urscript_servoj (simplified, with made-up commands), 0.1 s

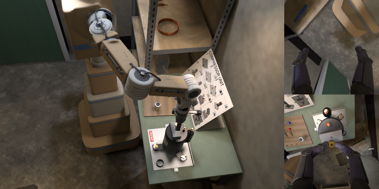R joints 102 79 -117 82 -75 4 -156, 296 -593 1106, 0 0 -100, -37 -93 0, 14, tips 0 -15 146, 0 15 146. L joints -31 4 8 66 -5 -31 45, 40 355 727, 7 6 -100, -69 -72 -9, 126, tips 0 74 146, 0 -73 147. Torso joints 744. Base. Camera -41 -1059 2181, 17 52 -84, 97 -25 4
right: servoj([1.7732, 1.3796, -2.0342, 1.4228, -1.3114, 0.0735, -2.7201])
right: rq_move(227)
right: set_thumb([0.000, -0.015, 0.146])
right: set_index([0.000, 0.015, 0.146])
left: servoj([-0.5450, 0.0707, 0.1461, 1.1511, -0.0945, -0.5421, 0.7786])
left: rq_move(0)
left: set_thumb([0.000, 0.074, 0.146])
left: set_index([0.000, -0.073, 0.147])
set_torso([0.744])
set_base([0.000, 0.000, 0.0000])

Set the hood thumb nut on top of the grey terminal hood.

right: servoj([1.7308, 1.3692, -2.0441, 1.4128, -1.2599, 0.0777, -2.7157])
right: rq_move(254)
right: set_thumb([0.000, 0.001, 0.139])
right: set_index([0.000, -0.007, 0.136])
left: set_thumb([0.000, 0.075, 0.146])
left: set_index([0.000, -0.074, 0.147])
set_base([0.000, 0.000, 0.0002])
